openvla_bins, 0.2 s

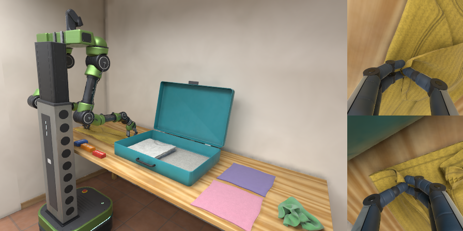R -360 198 1726, 5 92 38, -80 27 -54, 0, tips 0 -3 140, 12 7 144, -12 6 144. L -817 119 1874, -4 97 25, 25 -23 94, 0, tips 0 4 141, 12 -8 145, -12 -6 144. Base. Camera 636, 6 -97 -23

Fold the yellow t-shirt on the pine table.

127 128 127 120 128 133 0 128 114 135 128 139 133 128 139 133 128 129 126 127 128 129 0 128 142 136 128 117 134 128 116 134 128 128 128
